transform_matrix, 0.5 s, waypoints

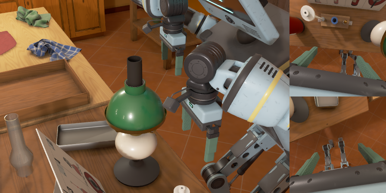R 347 -115 252, 0 0 -100, 0 -100 0, 110. L 457 304 275, 0 0 -100, 0 -100 0, 110. Base. Camera 789 884 825, -27 -79 -54, -94 33 0
right matrix: 1.000 0.000 0.000 0.347 0.000 -1.000 0.000 -0.115 0.000 0.000 -1.000 0.252; gripper: 0.110
left matrix: 1.000 0.001 0.001 0.457 0.001 -1.000 0.000 0.304 0.001 0.000 -1.000 0.275; gripper: 0.110
base: 0.000 0.000 0.000

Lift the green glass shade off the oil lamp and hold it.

right matrix: 1.000 0.000 0.000 0.346 0.000 -1.000 0.000 -0.115 0.000 0.000 -1.000 0.271
left matrix: 1.000 0.001 0.001 0.456 0.001 -1.000 0.000 0.304 0.001 0.000 -1.000 0.295
